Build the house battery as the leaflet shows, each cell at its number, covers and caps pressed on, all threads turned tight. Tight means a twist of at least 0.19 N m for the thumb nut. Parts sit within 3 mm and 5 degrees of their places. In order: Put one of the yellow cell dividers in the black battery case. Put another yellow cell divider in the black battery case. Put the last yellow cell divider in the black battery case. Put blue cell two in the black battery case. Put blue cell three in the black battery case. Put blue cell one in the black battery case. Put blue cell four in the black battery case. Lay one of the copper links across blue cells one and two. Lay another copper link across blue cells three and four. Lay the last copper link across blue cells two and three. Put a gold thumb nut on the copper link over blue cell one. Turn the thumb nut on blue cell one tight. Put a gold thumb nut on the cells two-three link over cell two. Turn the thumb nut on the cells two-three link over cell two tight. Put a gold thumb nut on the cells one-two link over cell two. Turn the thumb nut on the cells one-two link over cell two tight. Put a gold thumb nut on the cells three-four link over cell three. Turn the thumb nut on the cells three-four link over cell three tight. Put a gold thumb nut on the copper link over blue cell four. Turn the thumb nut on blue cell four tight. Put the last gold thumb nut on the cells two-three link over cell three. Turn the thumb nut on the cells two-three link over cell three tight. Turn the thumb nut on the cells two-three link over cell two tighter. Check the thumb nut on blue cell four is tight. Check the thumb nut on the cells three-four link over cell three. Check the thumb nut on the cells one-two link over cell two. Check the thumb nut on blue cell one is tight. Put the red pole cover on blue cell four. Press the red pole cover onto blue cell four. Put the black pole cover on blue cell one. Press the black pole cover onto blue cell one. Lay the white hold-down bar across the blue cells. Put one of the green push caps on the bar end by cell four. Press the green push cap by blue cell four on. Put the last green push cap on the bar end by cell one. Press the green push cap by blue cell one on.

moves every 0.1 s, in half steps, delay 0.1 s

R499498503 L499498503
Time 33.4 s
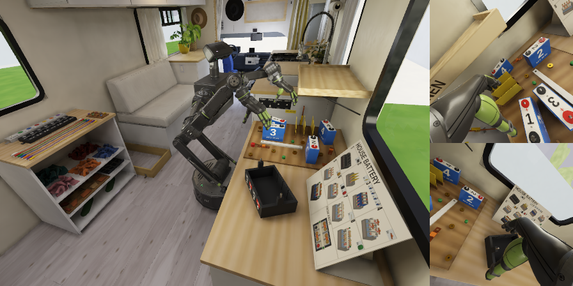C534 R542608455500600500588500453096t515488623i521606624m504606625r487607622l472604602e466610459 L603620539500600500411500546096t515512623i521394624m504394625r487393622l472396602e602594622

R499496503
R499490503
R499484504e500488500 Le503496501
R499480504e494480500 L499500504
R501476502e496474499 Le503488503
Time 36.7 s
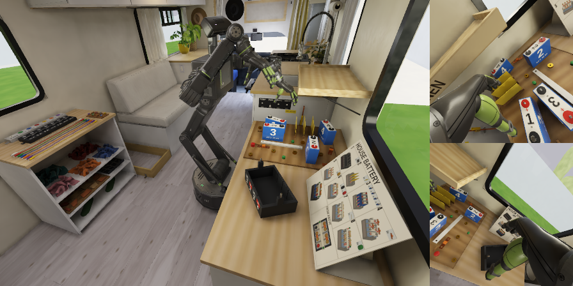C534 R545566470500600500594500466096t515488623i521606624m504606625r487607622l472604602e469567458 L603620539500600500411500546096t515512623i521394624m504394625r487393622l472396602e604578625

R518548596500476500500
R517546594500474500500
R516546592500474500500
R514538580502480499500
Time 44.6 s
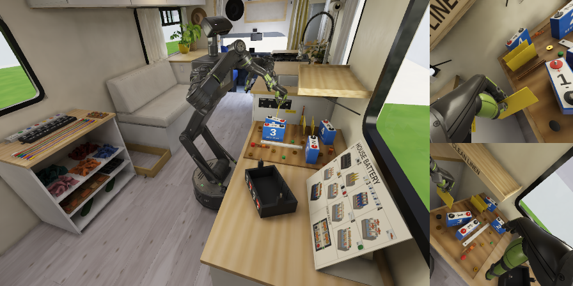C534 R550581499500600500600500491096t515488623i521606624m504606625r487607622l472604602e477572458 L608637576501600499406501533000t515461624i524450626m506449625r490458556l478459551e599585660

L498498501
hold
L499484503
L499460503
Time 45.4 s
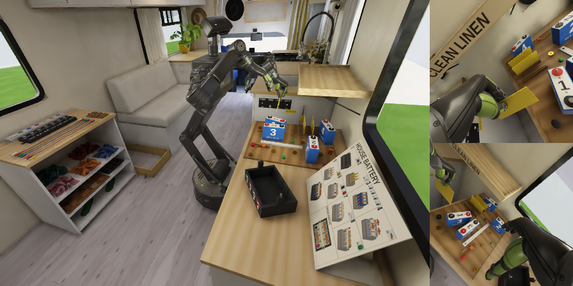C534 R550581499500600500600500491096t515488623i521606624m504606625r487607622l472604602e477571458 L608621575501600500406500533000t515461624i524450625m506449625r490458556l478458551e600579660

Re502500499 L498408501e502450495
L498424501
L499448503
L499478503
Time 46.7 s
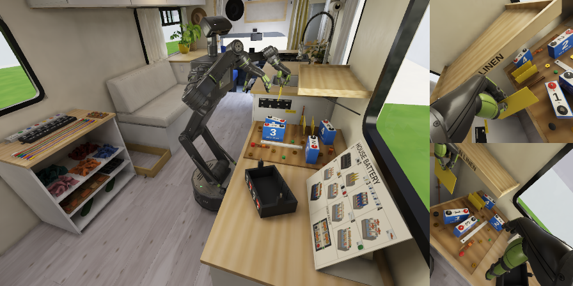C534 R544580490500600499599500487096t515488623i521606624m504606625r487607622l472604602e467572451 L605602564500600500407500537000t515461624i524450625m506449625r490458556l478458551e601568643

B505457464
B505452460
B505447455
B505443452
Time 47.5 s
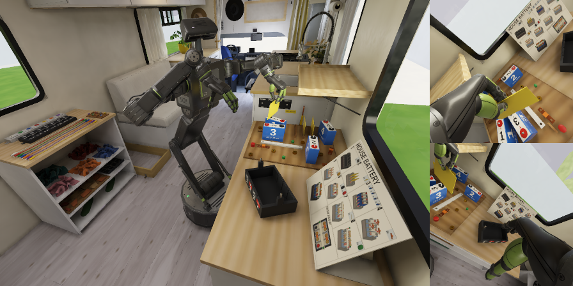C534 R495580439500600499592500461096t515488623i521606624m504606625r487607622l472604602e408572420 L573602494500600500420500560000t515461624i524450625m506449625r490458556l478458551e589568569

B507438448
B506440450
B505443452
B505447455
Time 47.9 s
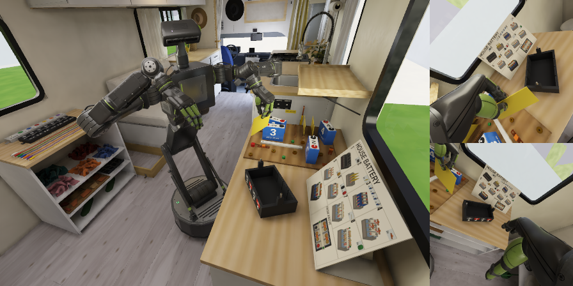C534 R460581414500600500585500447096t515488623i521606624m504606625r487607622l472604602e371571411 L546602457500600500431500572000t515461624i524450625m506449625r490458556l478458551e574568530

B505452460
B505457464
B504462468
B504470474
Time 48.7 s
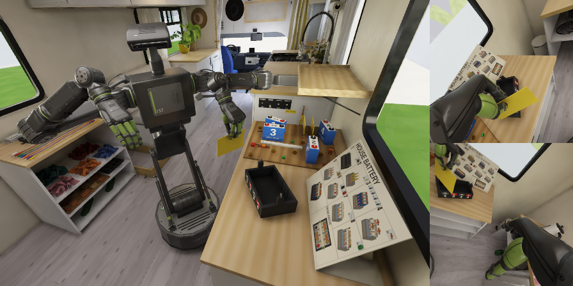C534 R419581396500600500575500434096t515488623i521606624m504606625r487607622l472604602e336571407 L511603423500600501444500583000t515461624i524450625m506449625r490458556l478458551e554568494

hold
hold
hold
hold
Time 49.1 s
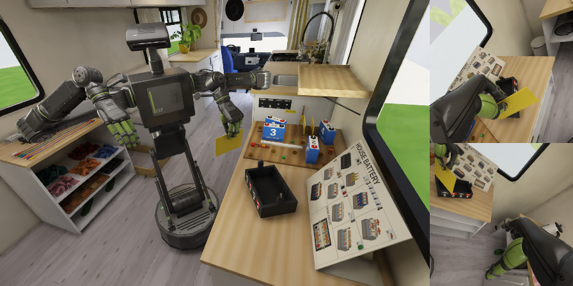C534 R418581396500600500575500434096t515488623i521606624m504606625r487607622l472604602e335571407 L510602423500600500444500583000t515461624i524450625m506449625r490458556l478458551e553568493

hold
hold
hold
hold
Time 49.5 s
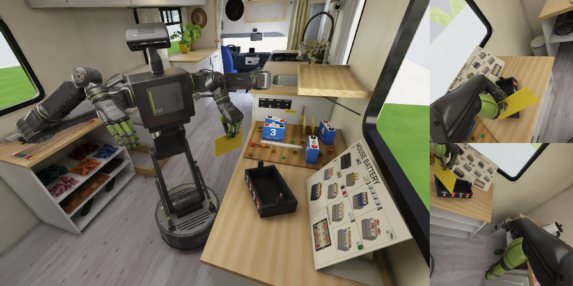C534 R417581396500600500575500433096t515488623i521606624m504606625r487607622l472604602e335571407 L509602423500600500444500583000t515461624i524450625m506449625r490458556l478458551e553568493

L523514500497506499500
L547530500497514499500
L564544500496520499500t504479491m499510494r499499500
L577552500495524498500
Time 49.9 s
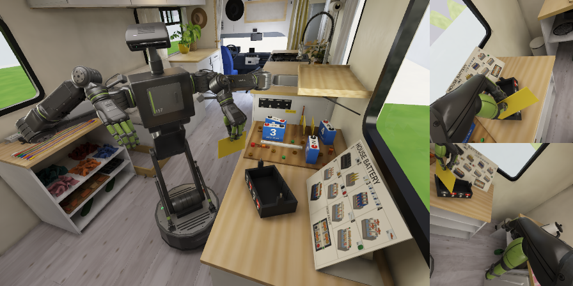C534 R417581396500600500575500434096t515488623i521606624m504606625r487607622l472604602e335571407 L514606422501600499448501585000t515461624i524450625m506449625r490458556l478458551e555571499

L582558498495526498500
L583560495493528498500
L580560492491528499500
L578558491491526499500
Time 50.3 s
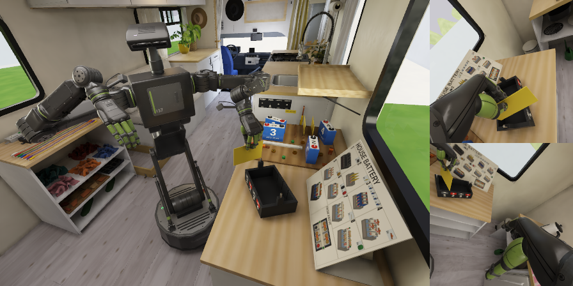C534 R418581396500600500575500434096t515488623i521606624m504606625r487607622l472604602e335571407 L532618422502600496466505594000t515461624i524450625m504449625r489457556l478458551e558577516

L566550493493522498500
L551538494495518498500
L529520498496510499500
L509506501498504501500
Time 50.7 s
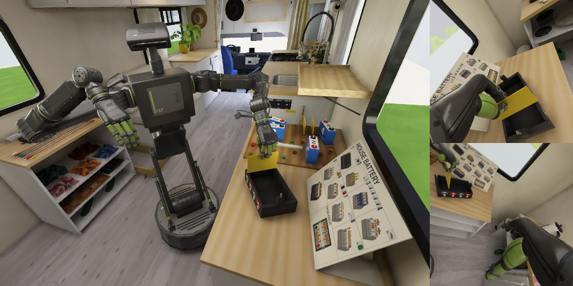C534 R418581396500600500575500433096t515488623i521606624m504606625r487607622l472604602e335571407 L548631420502600491483510598000t515461624i524450625m504449625r489457556l478458551e558580524

hold
L496496501
hold
hold
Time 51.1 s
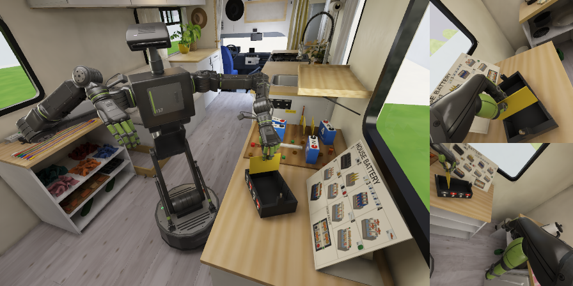C534 R418581396500600500575500434096t515488623i521606624m504606625r487607622l472604602e335571407 L548631420502600490484510598000t515461624i524450625m504449625r489457556l478458551e558580524

L496496499
hold
Li496512495
hold
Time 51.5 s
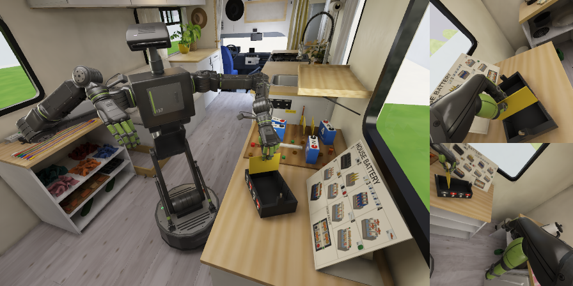C534 R418581396500600500575500433096t515488623i521606624m504606625r487607622l472604602e335571407 L548631420502600490484510598000t515461624i524450625m504449625r489457556l478458551e558580524

hold
L503512501500498500500
L505524502501496502500e500502500
L505524502e500502500
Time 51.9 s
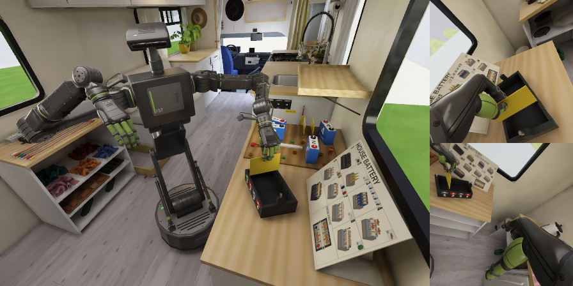C534 R418581396500600500575500434096t515488623i521606624m504606625r487607622l472604602e335571407 L548634420501600491483510598000t514461624i523450626m504449625r489457556l478458551e557581524

L504512501e501498496
L502506499e501500496
Lt503479491
hold
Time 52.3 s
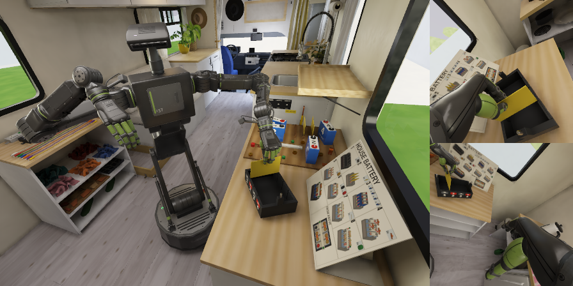C534 R418581396500600500575500433096t515488623i521606624m504606625r487607622l472604602e335571407 L549636419501600491482509598000t514461624i523450626m504449625r489457556l478458551e558581523

hold
L499496503497504503500
L499496503498508505500
L499498503499506503500
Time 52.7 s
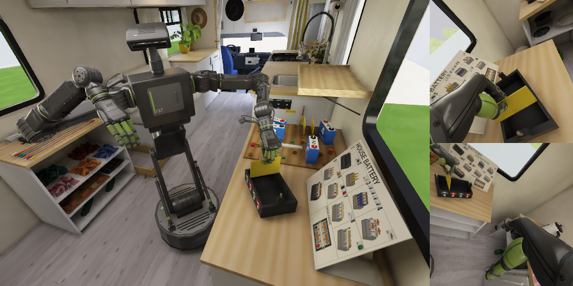C534 R418581396500600500575500434096t515488623i521606624m504606625r487607622l472604602e335571407 L549636419499599490484510598000t514461624i523450626m504449625r489457556l478458551e558581524

L498496501498502501500
hold
hold
L498502501
L500504500
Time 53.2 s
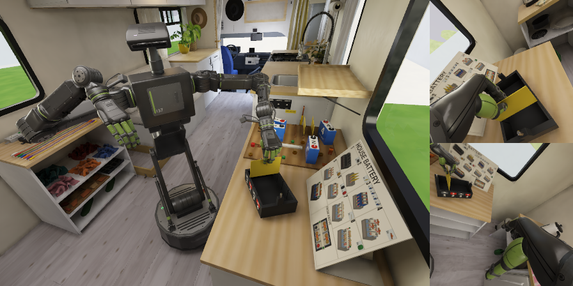C534 R418581396500600500575500434096t515488623i521606624m504606625r487607622l472604602e335571407 L549636419499599489486511598000t514461624i523450626m504449625r489457556l478458551e557581524

L500504500500498500500
L500504500
L500506500
L501506502
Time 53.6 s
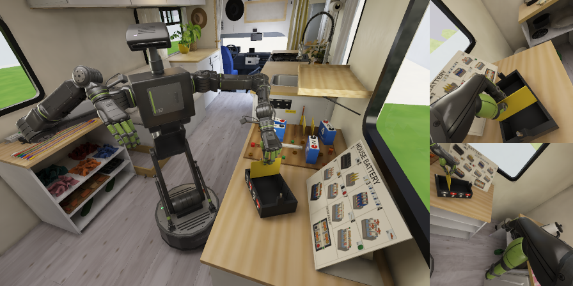C534 R418581396500600500575500433096t515488623i521606624m504606625r487607622l472604602e335571407 L549637419499599489485511598000t514461624i523450626m504449625r489457556l478458551e557581523

L499504503t502479491i497513494m501509495
hold
hold
hold
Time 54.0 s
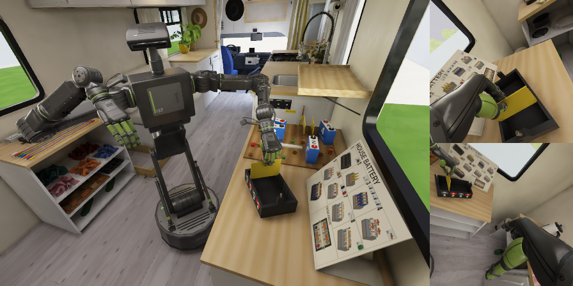C534 R418581396500600500575500434096t515488623i521606624m504606625r487607622l472604602e335571407 L550639419499599489485511598000t514461624i521450625m505449625r489457556l478458551e557582523

L498522501i499512495m500508496
L498546501
L499554503
L499544503
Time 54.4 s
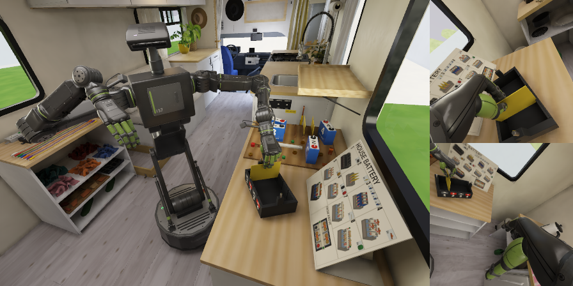C534 R418581396500600500575500433096t515488623i521606624m504606625r487607622l472604602e335571407 L549645419499599489485511598000t514461624i522449626m506449625r489457556l478458551e557584522

L498530501
L498516501
L498508501
hold
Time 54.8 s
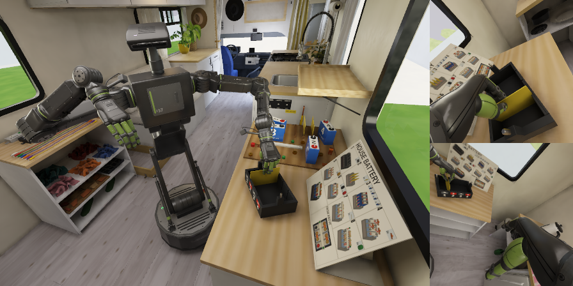C534 R418581396500600500575500434096t515488623i521606624m504606625r487607622l472604602e335571407 L549651419499599489485511598000t514461624i522449626m506449625r489457556l478458551e557586522

L500500500
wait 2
Lt501484494i499510496m500506497
Lt500495498i500503499m500502499
Lt500501500i499499500m500499500
Lt500503500i499497500m500497500
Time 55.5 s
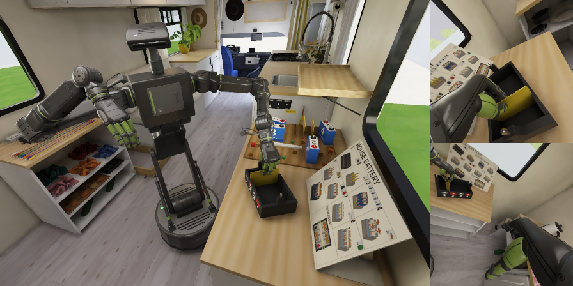C534 R418581396500600500575500433096t515488623i521606624m504606625r487607622l472604602e335571407 L549652419499599489485511598000t514462624i523449626m506449625r489457556l478458551e557586522

Lt500504500i500495500m500495500
L499498503t500507500i500488500m500490500r500502503l501502503
Lt501506500i501491500m500492500r501503504l500501503
Lt501501500i501495500r500502507l501502505
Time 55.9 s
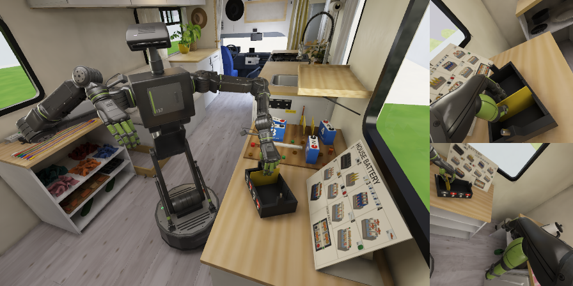C534 R418581396500600500575500434096t515488623i521606624m504606625r487607622l472604602e335571407 L549652419499599489485511598015t514469624i523439626m506440625r490459559l478459553e557586522

Lr500501505l500501503
Ll500500502
Lr500500502l500500502
Lr500500502
Lr500500502
L498492501r500500502l501500502
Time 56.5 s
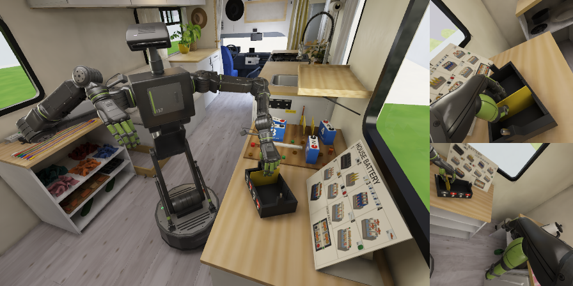C534 R418581396500600500575500434096t515488623i521606624m504606625r487607622l472604602e335571407 L549652419499599489485511598014t515468624i524439626m506438625r490460564l478460557e557586522

L498480501
L499452503
L499430503l500501501
L497448503
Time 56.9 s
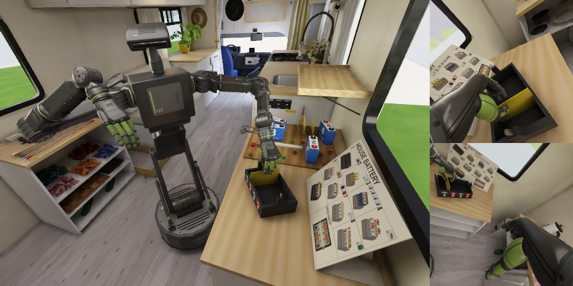C534 R418581396500600500575500433096t515488623i521606624m504606625r487607622l472604602e335571407 L550645419499599489485511598014t515468624i524439626m506438625r490460566l479460559e557583523

L498480501500502500500
hold
hold
hold
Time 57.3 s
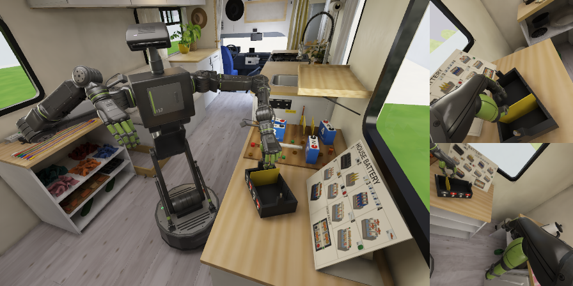C534 R418581396500600500575500433096t515488623i521606624m504606625r487607622l472604602e335571407 L549641419498599489486511598014t515468624i524439626m506438625r490460566l478461560e557583523

hold
hold
L499498503
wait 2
L518498525499494498500t500505500i500495500m500495500
L535498549497486499500
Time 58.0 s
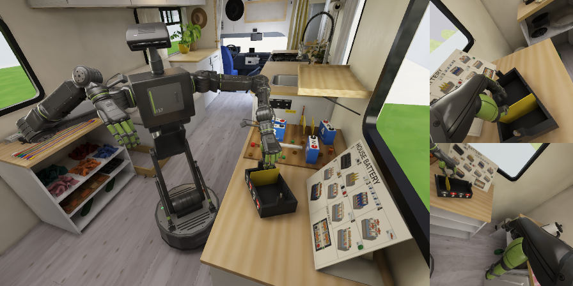C534 R418581396500600500575500433096t515488623i521606624m504606625r487607622l472604602e335571407 L551641421499599489484511598016t515468624i524438626m506437625r490460566l478461560e557582525

L549496570497480499500
L559496581497478499500
L566496587497478499500
L563498586497478497500
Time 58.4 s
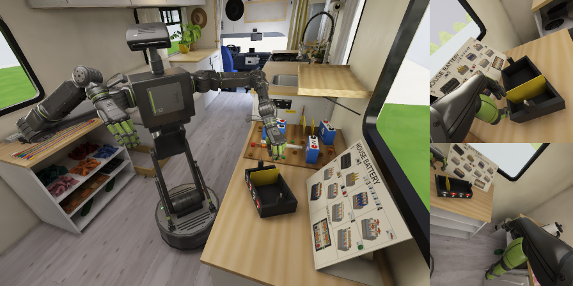C534 R418581396500600500575500434096t515488623i521606624m504606625r487607622l472604602e335571407 L564641438502599487469513594024t515472624i524434626m506434625r490460566l478461560e555578542

L562498584497476497500
L562496584497476497500
L563496586497476499500
L563498586497476497500
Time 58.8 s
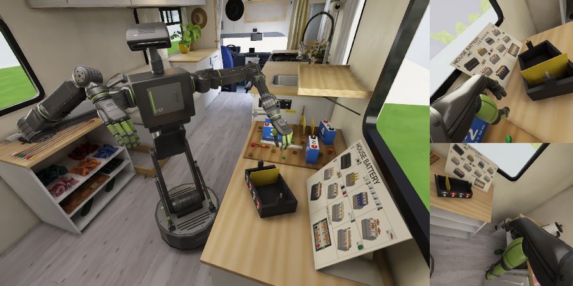C534 R418581396500600500575500433096t515488623i521606624m504606625r487607622l472604602e335572407 L578640456507599485453516587024t515472624i524434626m506434625r490460566l478461560e549571556

L563498586497476497500e473484550
L563496586497476497500e472488546
L562496584499478496500e475484537
L563498586499478496500
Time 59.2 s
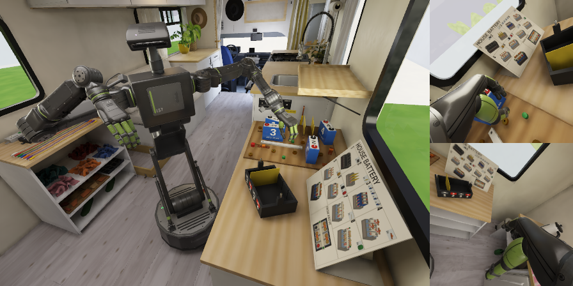C534 R418581396500600500575500434096t515488623i521606624m504606625r487607622l472604602e335571407 L590640472511598484441519578024t515472624i524434626m506434625r490460566l478461560e545569564

L565498585499476496500
L565496585499476496500
L562496584499476496500
L562496584499476496500
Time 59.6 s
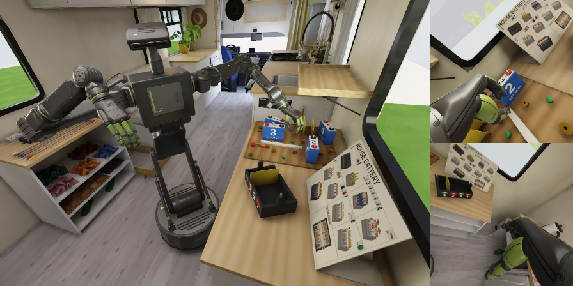C534 R418581396500600500575500434096t515488623i521606624m504606625r487607622l472604602e335571407 L607640494517598486427522565024t515472624i524434626m506434625r490460566l478461560e539564571

L562496584499476496500
L562496584499476496500
L564496583499476496500
L564494583499476496500
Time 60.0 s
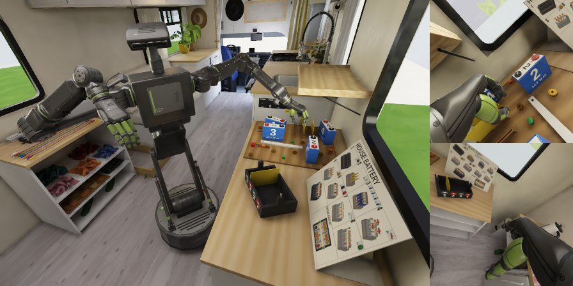C534 R418581396500600500575500433096t515488623i521606624m504606625r487607622l472604602e335571407 L621640512521597488417525550024t515472624i524434626m506434625r490460566l478461560e538562572

L564494583501478496500e505496492
L563494581501478496500e512498485
L552494568501480496500e514492480
L540494551501484496500e516486475
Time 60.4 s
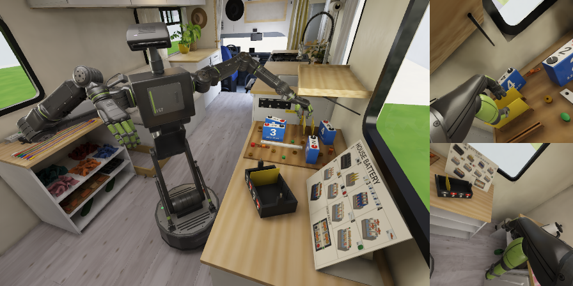C534 R418581396500600500575500434096t515488623i521606624m504606625r487607622l472604602e335571407 L634639529526596492411527536024t515472624i524434626m506434625r490460566l478461560e540560568

L525494529e511492479
L510496511499496498500e505496492
hold
hold
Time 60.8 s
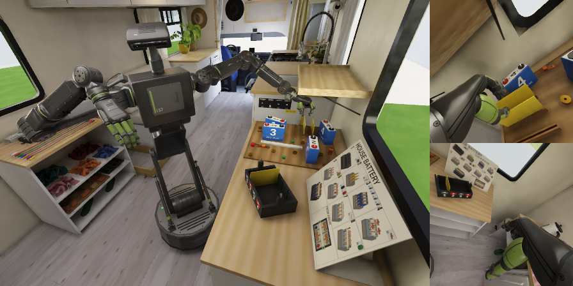C534 R418581396500600500575500433096t515488623i521606624m504606625r487607622l472604602e335572407 L637639533527596492410528532024t515472624i524434626m506434625r490460566l478461560e542559566

hold
hold
hold
L497496497
hold
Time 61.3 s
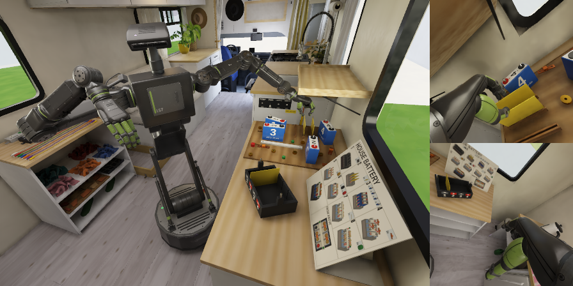C534 R418581396500600500575500433096t515488623i521606624m504606625r487607622l472604602e335572407 L638639533527596492410528532024t515472624i524434626m506434625r490460566l478461560e542559566

hold
L498528501499502498500e516498475
L497556503e528508460
L497560503
